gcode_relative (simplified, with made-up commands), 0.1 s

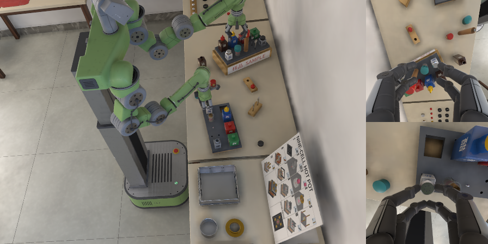R 392 41 87, 1 0 -100, 29 -96 0, 26, tips 18 -19 146, 18 22 146, -18 5 142, -18 -7 142. L 591 337 311, 0 0 -100, -99 11 0, 42, tips 18 29 147, 18 -29 147, -18 -29 147, -18 29 147. Base. Camera 424 -1126 1612, -9 57 -82, 99 -1 -11

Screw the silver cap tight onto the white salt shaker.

T1 G91 G1 X0.4 Y3.9 Z-0.1 A-0.1 B0.0 C-11.7 S10.5
T2 G91 G1 X0.0 Y0.0 Z0.0 A0.0 B0.0 C0.0 S42.3
